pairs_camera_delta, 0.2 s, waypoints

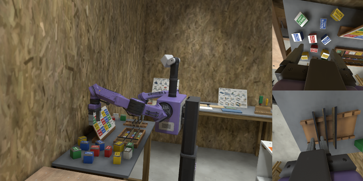R 51 267 2206, -5 99 16, -97 -9 21, 20. L -276 206 1533, -5 99 16, 28 -14 95, 94. Base. Camera 682, 5 -99 -16

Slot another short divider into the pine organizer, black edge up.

R: position x=+0 y=+1 z=+1 rotation rx=+0.2 ry=+0.1 rz=+0.0 | base forward=+0 left=+0 turn_left=+0.0
